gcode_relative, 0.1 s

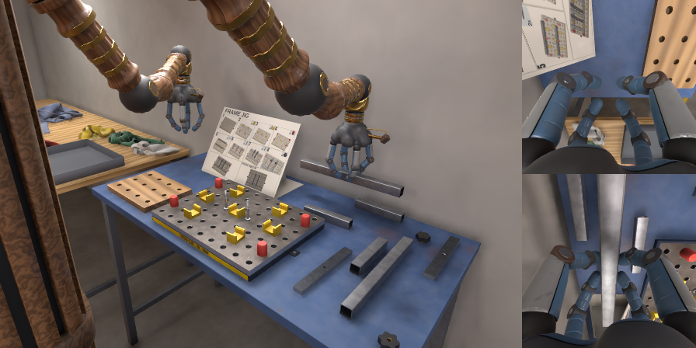R 832 -164 999, 1 0 -100, -72 70 -1, 38, tips 0 -30 178, 28 3 178, 3 28 177, -28 -3 178. L 681 512 1056, 0 0 -100, -71 -71 0, 42, tips 0 31 179, 31 0 179, 0 -30 179, -31 0 179. Base. Camera -163 -663 1454, 69 61 -39, 67 -74 1

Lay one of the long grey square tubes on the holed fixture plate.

T1 G91 G1 X-7.9 Y7.8 Z13.6 A0.0 B0.0 C0.0 S22.7
T2 G91 G1 X0.0 Y0.0 Z0.0 A0.0 B0.0 C0.0 S42.1
